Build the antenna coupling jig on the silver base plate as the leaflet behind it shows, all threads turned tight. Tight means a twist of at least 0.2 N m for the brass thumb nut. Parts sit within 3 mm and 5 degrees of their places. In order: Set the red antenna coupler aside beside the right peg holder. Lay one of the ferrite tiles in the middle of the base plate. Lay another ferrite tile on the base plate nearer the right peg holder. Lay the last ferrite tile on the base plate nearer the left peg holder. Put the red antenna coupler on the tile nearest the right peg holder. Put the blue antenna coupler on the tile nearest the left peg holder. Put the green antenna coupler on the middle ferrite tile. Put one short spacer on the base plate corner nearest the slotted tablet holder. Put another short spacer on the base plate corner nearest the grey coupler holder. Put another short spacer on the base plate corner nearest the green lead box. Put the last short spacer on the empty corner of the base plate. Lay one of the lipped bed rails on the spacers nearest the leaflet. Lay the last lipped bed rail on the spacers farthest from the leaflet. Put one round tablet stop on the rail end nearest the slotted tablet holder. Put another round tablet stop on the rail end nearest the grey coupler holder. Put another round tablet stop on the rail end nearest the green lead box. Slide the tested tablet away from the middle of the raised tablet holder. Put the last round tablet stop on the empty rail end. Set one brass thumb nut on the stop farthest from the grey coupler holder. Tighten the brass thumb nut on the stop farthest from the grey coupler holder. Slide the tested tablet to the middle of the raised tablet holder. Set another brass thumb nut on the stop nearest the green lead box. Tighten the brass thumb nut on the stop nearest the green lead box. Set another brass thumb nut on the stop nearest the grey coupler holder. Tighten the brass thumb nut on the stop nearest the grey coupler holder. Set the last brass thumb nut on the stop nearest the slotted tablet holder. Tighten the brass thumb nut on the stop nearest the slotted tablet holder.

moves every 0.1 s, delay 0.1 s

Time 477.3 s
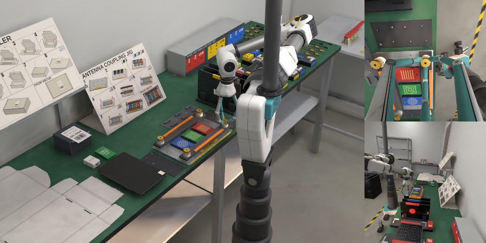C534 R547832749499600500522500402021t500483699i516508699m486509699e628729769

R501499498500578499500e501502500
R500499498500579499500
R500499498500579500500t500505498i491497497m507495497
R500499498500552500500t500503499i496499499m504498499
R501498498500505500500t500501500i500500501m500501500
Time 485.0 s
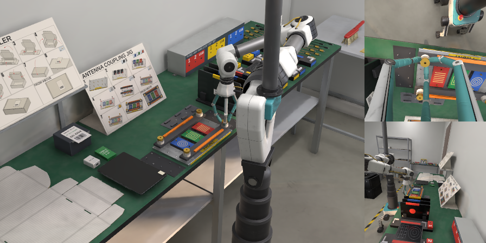C534 R547832749500600500413500451024t500481699i515511699m487512699e629730769

Rm498500500
Rt500499500
Rt500501500
R500498498500491500500t500500501i502500500m497500500
R500498498500473500500t500499500i503500500
R500499498501455500500m497500500
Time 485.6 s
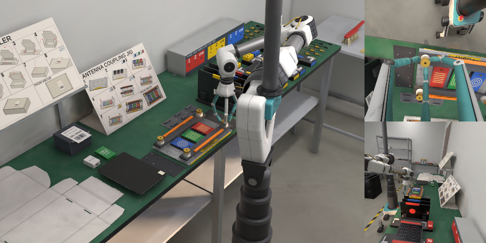C534 R547832749500600500415500447029t500478700i517511699m483512699e629730769

R500499499501444500500t500499500m498500500
R500499499501439500500
R500499498500438500500
R500499498500438500500
R500499498500438500500
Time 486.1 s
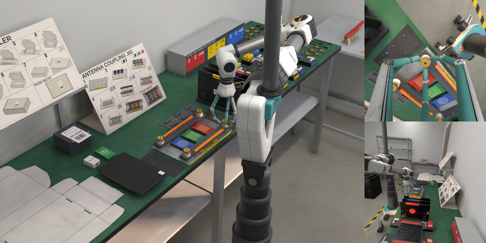C534 R547832749500600500477500403032t500477700i519511699m481512699e628730769

R500498499500447500500
R501499499500465500500
hold
R500499499
hold
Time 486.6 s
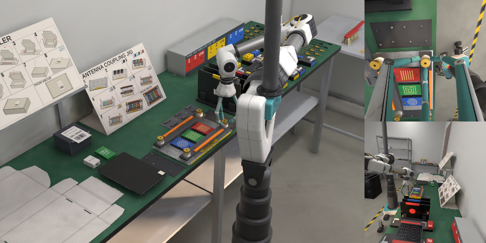C534 R547832749500600500533500406032t500477700i519511699m480512699e628729769

hold
Rt500502500i499499500m502499500
R500498498t500505500i496498500m504497500
Rt500505500
R500499498500501500500t500505500i496498500m504497500
R500499498500505500500t500501500i496497500m504498500
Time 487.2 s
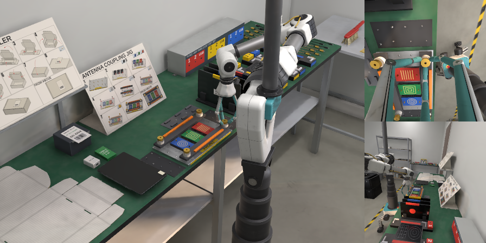C534 R547832749500600500533500406024t500481700i517510699m484509699e628729769

R501499498500510500500t500505498i494496498m506497498
R501499498500513500500t500517494i480489492m519489492
R501499499500515500500t500527489i467482484m531482484
R501499498500515500500t500530487i463481481m535479481
R500498498500515500500t500529488
